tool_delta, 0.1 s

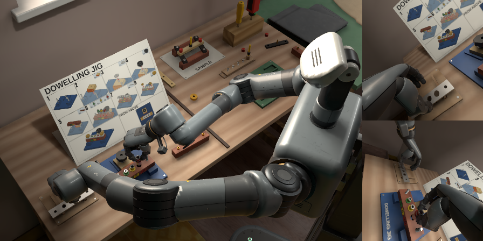R -133 1123 799, 0 100 1, -99 0 16, 3, tips 17 32 123, 24 58 125, 6 45 63, -14 43 57. L -343 1164 685, 0 100 0, 63 0 -78, 47, tips 17 -15 124, 26 -78 125, 6 -78 125, -13 -40 66. Base. Camera 1226, 1 76 65, 100 -1 0

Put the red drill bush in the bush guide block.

R499500505500500500497t503510497i499490496m500500500r500500500 L500500500t500500500i500500500m500500500r500500500 B500500500
